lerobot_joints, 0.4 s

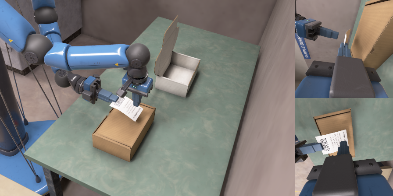R joints -11 37 66 8 -100 -72, 639 -82 179, 1 14 -99, 100 -9 0, 0. L joints -47 4 72 -100 -43 17, 546 -72 148, 99 -9 -7, -7 1 -100, 0. Torso joints 774. Base. Camera 843 -805 888, -17 72 -67, 95 31 9
{"right_j1.pos": -11.0, "right_j2.pos": 36.7, "right_j3.pos": 65.9, "right_j4.pos": 7.6, "right_j5.pos": -100.2, "right_j6.pos": -72.4, "right_grip.pos": 0, "left_j1.pos": -47.4, "left_j2.pos": 3.6, "left_j3.pos": 72.2, "left_j4.pos": -100.0, "left_j5.pos": -42.9, "left_j6.pos": 17.0, "left_grip.pos": 0, "t1.pos": 774.1, "forward.pos": 0.0, "left.pos": 0.0, "turn_left.pos": 0.0}

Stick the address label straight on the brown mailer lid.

{"right_j1.pos": -11.4, "right_j2.pos": 36.7, "right_j3.pos": 66.1, "right_j4.pos": 7.4, "right_j5.pos": -100.4, "right_j6.pos": -72.0, "right_grip.pos": 0, "left_j1.pos": -47.1, "left_j2.pos": 3.1, "left_j3.pos": 72.8, "left_j4.pos": -100.0, "left_j5.pos": -42.6, "left_j6.pos": 17.0, "left_grip.pos": 0, "t1.pos": 774.1, "forward.pos": 12.0, "left.pos": -27.4, "turn_left.pos": 0.0}
